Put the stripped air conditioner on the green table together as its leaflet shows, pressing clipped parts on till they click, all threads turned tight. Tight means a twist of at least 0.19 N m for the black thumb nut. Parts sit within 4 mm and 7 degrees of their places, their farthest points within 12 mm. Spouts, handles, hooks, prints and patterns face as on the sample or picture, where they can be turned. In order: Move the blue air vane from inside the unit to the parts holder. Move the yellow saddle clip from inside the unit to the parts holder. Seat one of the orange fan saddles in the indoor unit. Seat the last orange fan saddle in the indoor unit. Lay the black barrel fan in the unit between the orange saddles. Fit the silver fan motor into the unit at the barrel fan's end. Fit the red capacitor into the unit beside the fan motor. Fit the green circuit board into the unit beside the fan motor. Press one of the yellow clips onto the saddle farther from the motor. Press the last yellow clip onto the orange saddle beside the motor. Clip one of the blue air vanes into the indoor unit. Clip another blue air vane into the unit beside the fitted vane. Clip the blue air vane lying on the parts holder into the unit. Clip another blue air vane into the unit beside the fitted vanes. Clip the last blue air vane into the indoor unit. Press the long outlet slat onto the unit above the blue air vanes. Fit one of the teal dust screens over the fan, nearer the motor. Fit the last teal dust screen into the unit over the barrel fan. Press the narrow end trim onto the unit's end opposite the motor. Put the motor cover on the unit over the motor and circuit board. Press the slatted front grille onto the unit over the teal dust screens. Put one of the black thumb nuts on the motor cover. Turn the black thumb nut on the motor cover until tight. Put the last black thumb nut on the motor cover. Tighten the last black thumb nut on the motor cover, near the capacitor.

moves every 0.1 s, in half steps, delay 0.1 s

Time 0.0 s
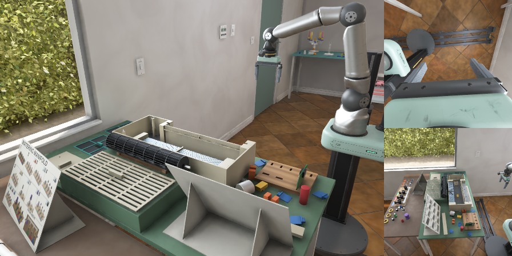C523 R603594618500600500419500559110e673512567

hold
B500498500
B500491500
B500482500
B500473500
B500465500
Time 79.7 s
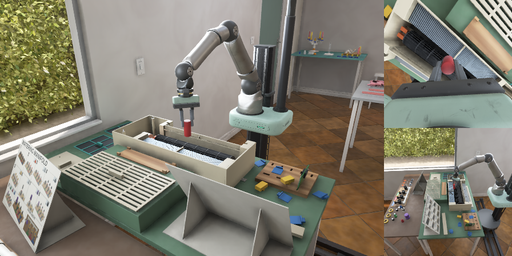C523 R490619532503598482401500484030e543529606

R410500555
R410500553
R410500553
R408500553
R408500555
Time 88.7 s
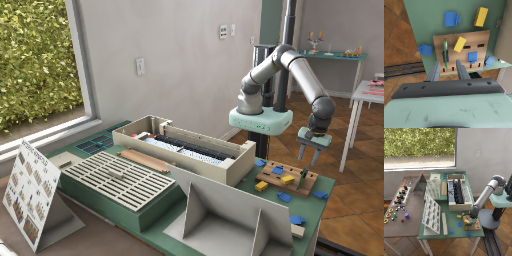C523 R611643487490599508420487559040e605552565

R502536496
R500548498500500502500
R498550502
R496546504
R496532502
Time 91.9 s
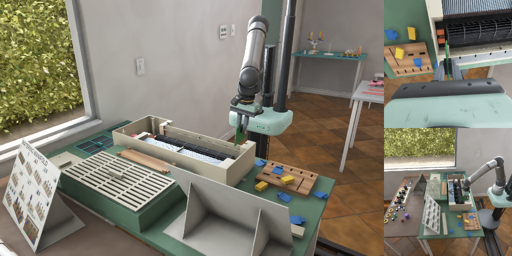C523 R547622525493600506420491559017e579522596

R408500555498500500500
R408498555
R408498555500500498500
R408500555500500498500
R408500555
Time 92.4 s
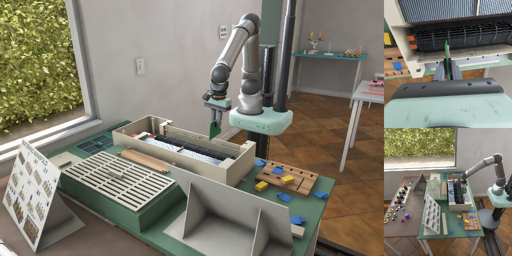C523 R521622540494600505420492559017e570520602

R408500555498500500500
R408500553
R408500555
R410500555500500498500
R408500555
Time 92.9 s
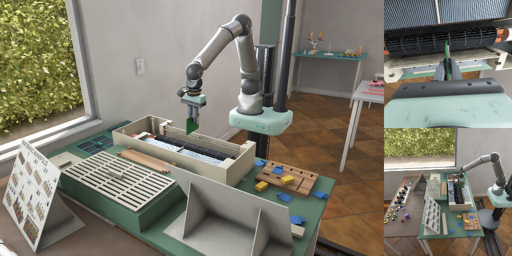C523 R496622556495600504419494559017e559522605

R406500555498500500500
R408500555498500500500
R408500555
R408500553500500500500
R408500555498500498500
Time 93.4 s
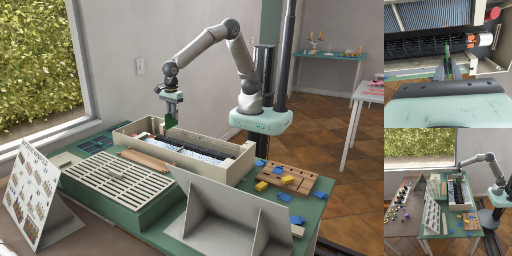C523 R470623571496600503419495559017e545527607

R408500555e444532504
R406500555e442536504
R408500553e440538510
R408500557498500500500e435544514
R410504555e431550517
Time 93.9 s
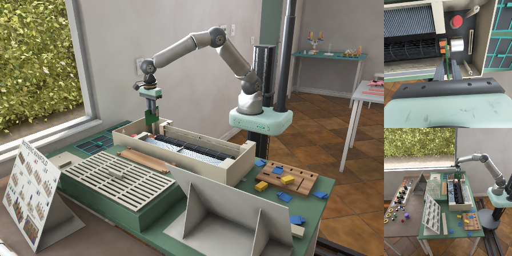C523 R444623587498600502419497559017e528538609

R412518551500500500500e429558519
R420538547498500498500e431566517
R441566536
R463582523498500500500
R484576507
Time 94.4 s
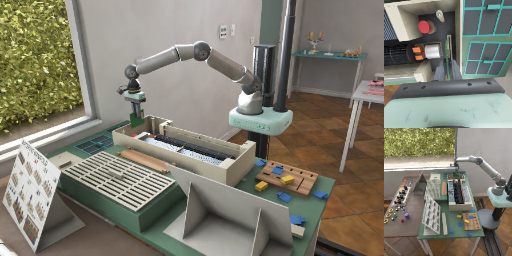C523 R425636598500600500419500559017e511555613

R496558502500500500500
R502532500
R500512500
R500502500
hold
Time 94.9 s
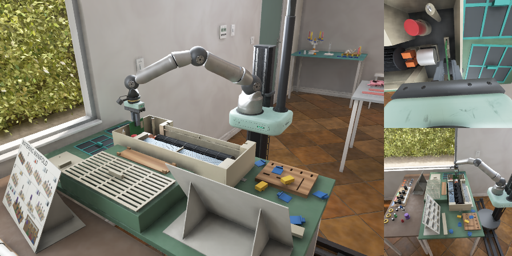C523 R424645598500600500419500559017e509558613

hold
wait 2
R500510498500500498500
R502522498500500496500
R502524500
R500520502
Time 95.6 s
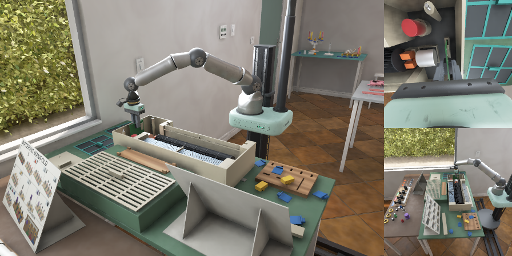C523 R425648598501600500419501559017e508560613

R500520500
R502524500
R502520500
R502518500
R502512500
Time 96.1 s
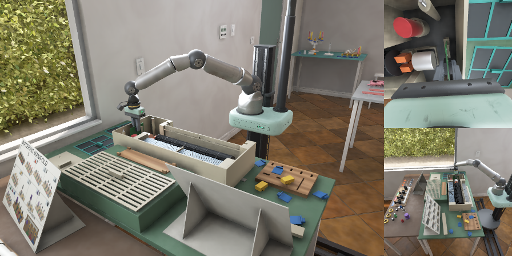C523 R424653598501600500419500559017e507562613

hold
R502508500502500498500
hold
R502508500502500498510
R502504500502500498507
R500498500
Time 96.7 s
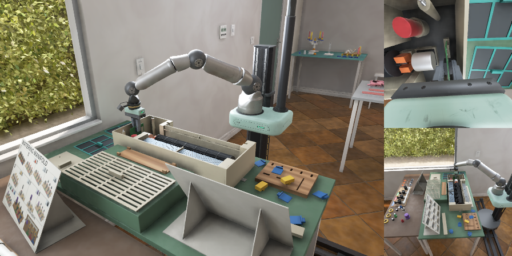C523 R425654598501600501419501559025e507562612

hold
hold
R500498500
hold
hold
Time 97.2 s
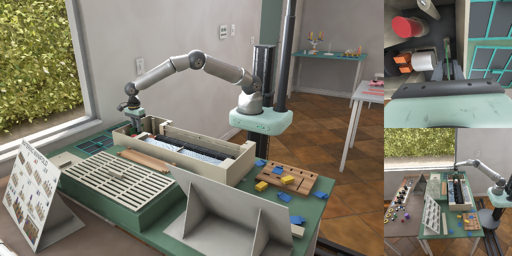C523 R425653598501600501419500559024e507562612

hold
R500488500
R500470500
R500448500
R504436498500498500503
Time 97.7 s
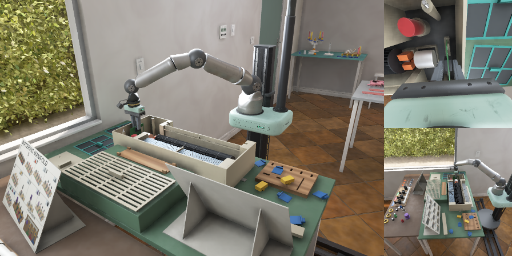C523 R425646598501600501419500559024e508559613

R527438485500496500500
R551448468500492500500
R572466453500488500500
R584482447500486498504
R590486443500486498500
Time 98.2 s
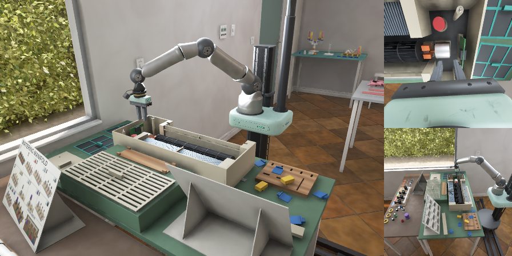C523 R440634589501600501414500551031e521544610

R592486443500486500504
R592486443500484500500
R590488443500484500508
R590490443500486498500
R592492443500486498511
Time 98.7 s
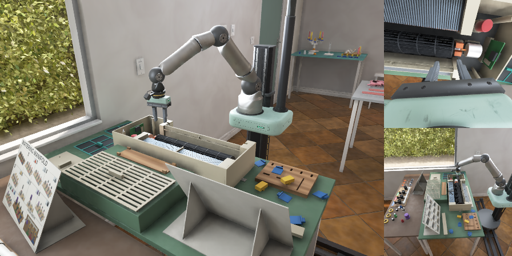C523 R465631572501600501408500539043e538531607

R592494441498484500500
R592496443498484500511
R590498443500484498500
R590500443500482498505
R592500443500482500500e547486486
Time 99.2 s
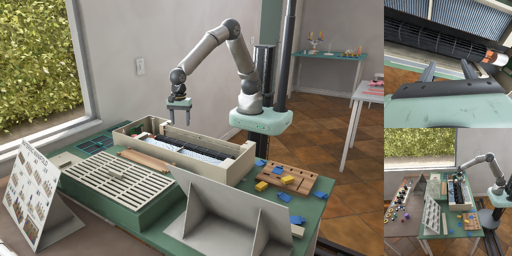C523 R491630556501600500403501523070e551525605

R592500443500484500500
R592500441500484500500
R590500443500484500500
R592498443500484500500
R592500441500484498500
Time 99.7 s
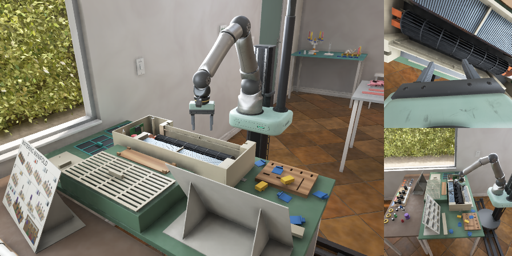C523 R517630540500600501400500508070e562523601

R592500441500482498500
R590500443498482500500
R590500443498484500500
R592502443500484500500
R590510443500484500500
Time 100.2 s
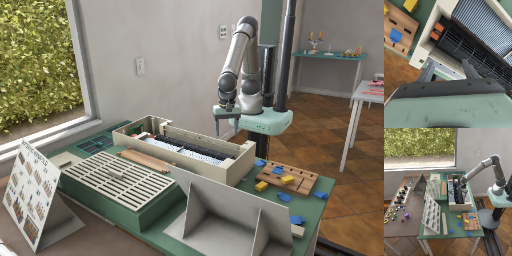C523 R543630524500600500400500491070e570524595

R590516443500484500500
R588524445500484500500
R588532445498484500500
R584540447498486500500
R582546449500486500500
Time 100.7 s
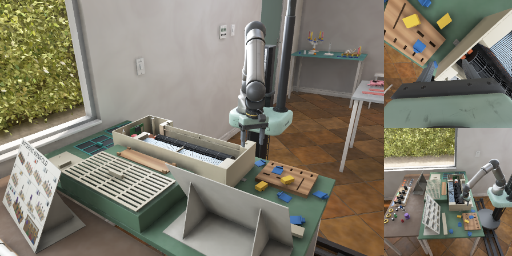C523 R567638508500600500403500476070e577530584

R584548449500486500500
R584546449498486500500
R580546449498486500500
R576544453500486498500
R564536460500488498500
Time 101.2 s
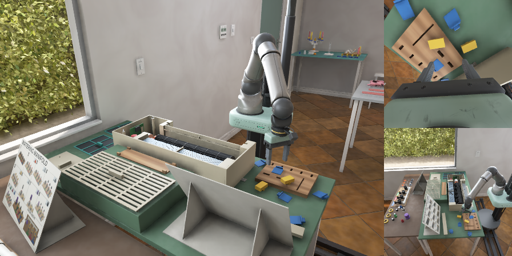C523 R590651494500600500407501463070e585543570

R545526472498492500500
R527514485
R510506494500498500500
hold
hold
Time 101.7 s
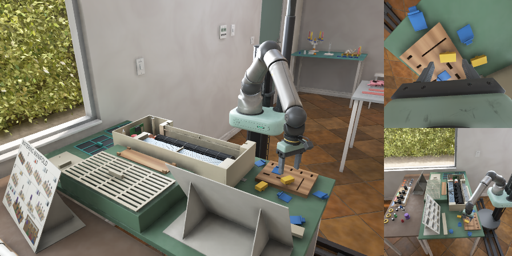C523 R597655490500600500409500459070e588548566

hold
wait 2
R500512500
R500526500
R500542500
R500548500498500500500
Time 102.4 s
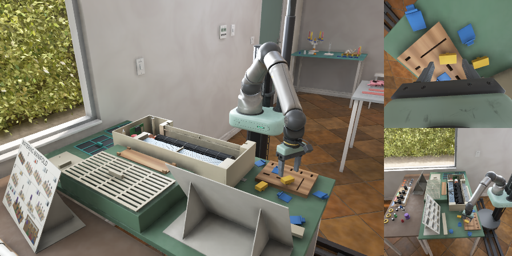C523 R597660490500600500409500459070e588551564

R500542500
R500526500
R500512500
R500504500
hold
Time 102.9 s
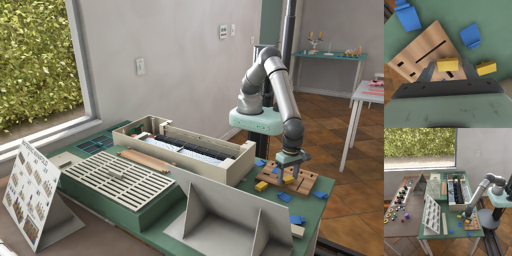C523 R597667490501600499409500459070e588554562

R500500500500500502460
R500500500500500502460
R500500500500500500460
R498500500500500500490
R500500500500500500490
R500500500500500500490
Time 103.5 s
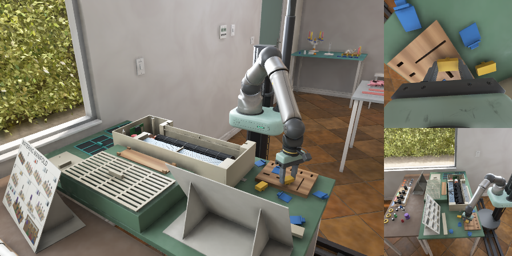C523 R597667490500600499409500459048e588554562

hold
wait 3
R500486500
R496470502
R478452509500494500500
R457442516500486500500
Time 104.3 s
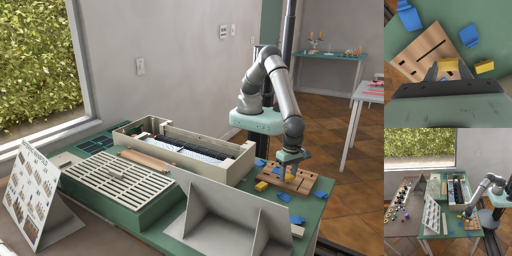C523 R596662490500600499409499458048e587550565

R437436524500480498500e467454537
R425438529502478500500e460454541
R419440531502476500500e454458540
R417440533500474500500
R415442533500472500500
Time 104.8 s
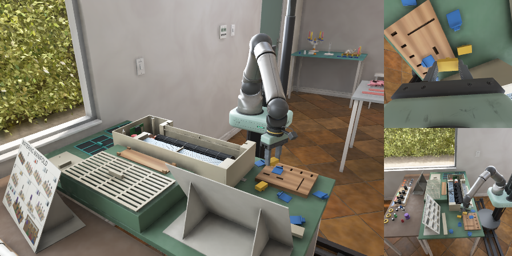C523 R576645498500600499419500441048e575537577

R415446533502472500500
R413466533502474500500
R413488535500474500500
R427504527500480500500
R447510518500486500500
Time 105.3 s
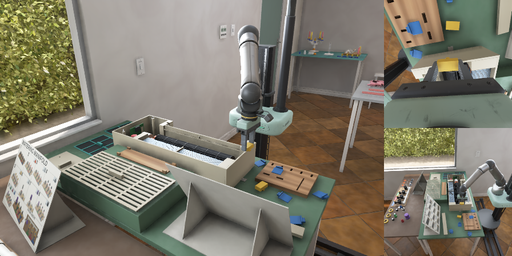C523 R552635507500600500437500422048e564532585

R472508511
R488504506500498500500
R496500502
hold
R500500500
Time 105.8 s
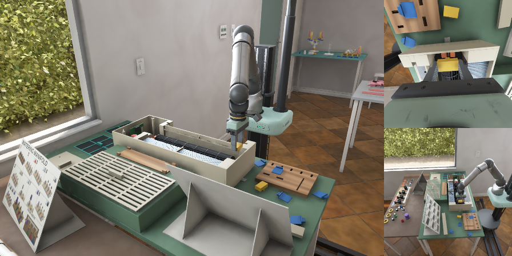C523 R547637510501600500441500419048e562532586

hold
hold
hold
R502512500498498498500
R502526498496498496500
R500544498496498496500
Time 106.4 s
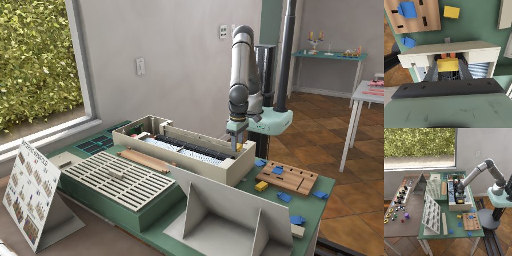C523 R547640509502600498442500419048e561533585

R500556500
R500556500
R500546500
R500534500
R500522500
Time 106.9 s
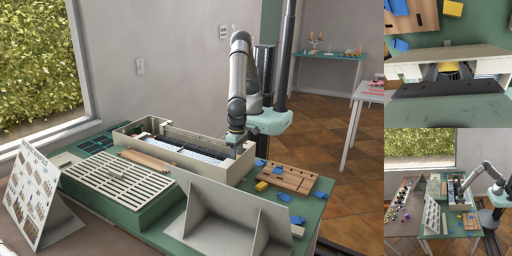C523 R547653509503600498442500418048e558539581

R500518500
R500518500
R500522500
R500528500
hold
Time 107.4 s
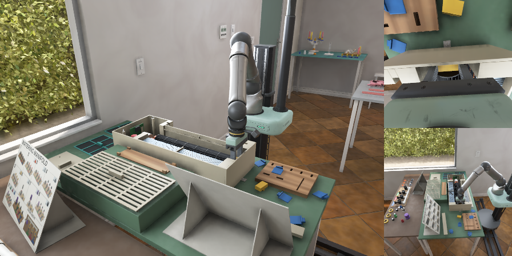C523 R547655509503600497442499418048e558539580

hold
R500532500
R500536502
R500538500
R500536500
hold
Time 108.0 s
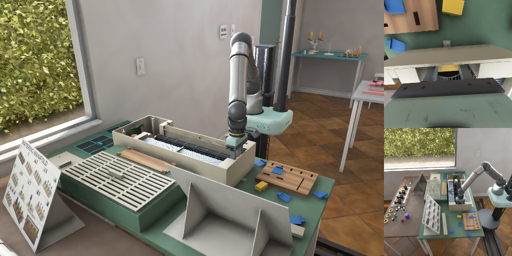C523 R547655509502600498442499418048e558540579

hold
R500516500
R500498500
R500494500
hold
hold
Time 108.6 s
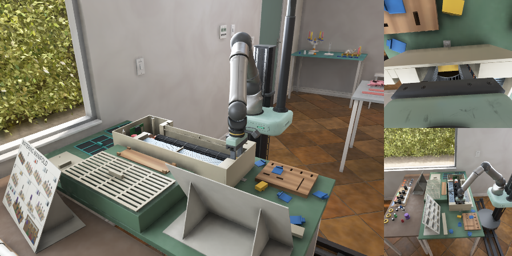C523 R547655509502600498442499418048e558539580

R500496500500500498513
R500498500
hold
hold
hold
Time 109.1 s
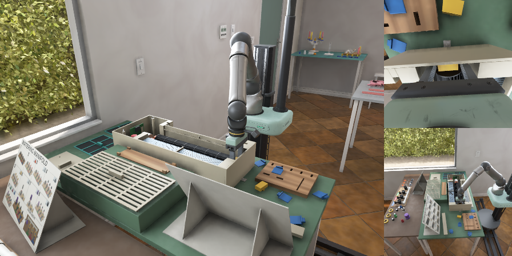C523 R547655509503600498442500418061e558539580

R500490500
R500476500
R500456500
R502440500500502500500
R506430496500506500500
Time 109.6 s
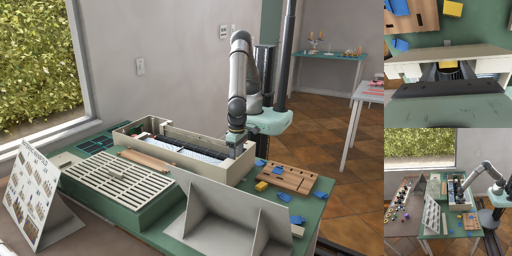C523 R547647509503600498442500418061e559535584

R515438487502508500500
R537478463502510500500
R556518440502514502500
R564544434502514502500
R560554440502514502497
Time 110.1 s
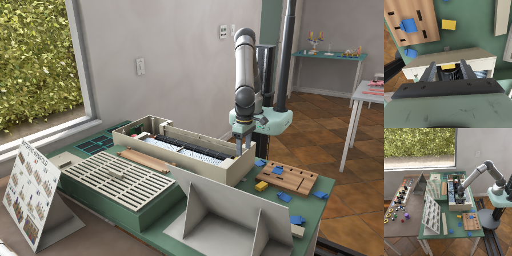C523 R556641499502600499434500425061e566539577

R552564446500514502500
R544570454500512502497
R531558469500510502500
R521542481500508500500
R510524490500504500500
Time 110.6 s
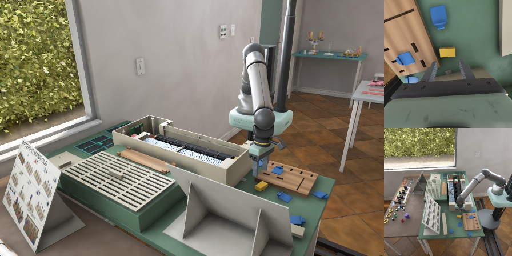C523 R568657487500600500426500433056e572553564

R502512494
R500504498
hold
hold
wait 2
R500512500500502500497
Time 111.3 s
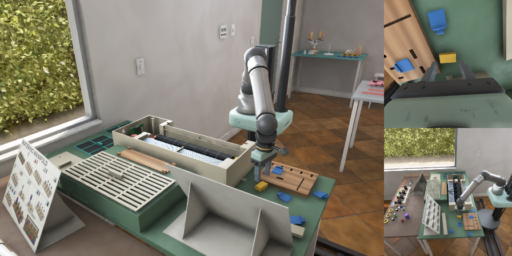C523 R569660486500600500425500434056e572554564

R500526500
R500540502
R500544502
R502538500
R502526500
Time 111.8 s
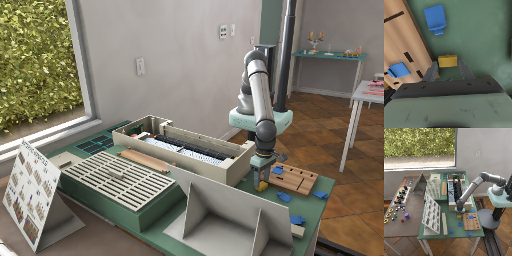C523 R569668486500600500425500434053e572559561

R500512500
hold
hold
R500500500500500500460
R500500500500500500460
